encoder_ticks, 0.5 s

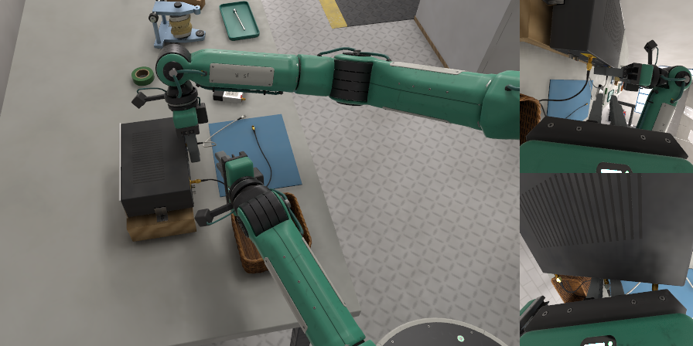R joints 56 47 -37 57 -102 103 -3, 669 -493 103, -8 37 -93, 6 -92 -38, 13. L joints 56 -19 -68 58 -128 27 78, 608 -419 160, 31 -89 -34, 2 -35 94, 14. Torso joints 690. Camera 593 180 907, -6 -60 -80, -99 11 0
2687,2578,1630,2699,889,3224,2015,13,2689,1834,1273,2711,588,2357,2931,14,690

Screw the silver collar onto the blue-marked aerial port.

2713,2586,1629,2683,891,3246,2005,13,2690,1832,1273,2709,589,2356,2930,14,690
